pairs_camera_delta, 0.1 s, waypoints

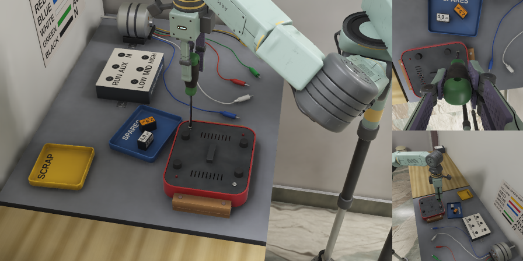R -12 -131 1113, 0 73 69, 34 -64 68, 31. Base. Camera 886, 0 -73 -68

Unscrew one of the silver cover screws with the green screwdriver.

position x=+1 y=+1 z=+2 rotation rx=-0.1 ry=-37.7 rz=-35.8 grip=-31 | base forward=+0 left=+0 turn_left=+0.0
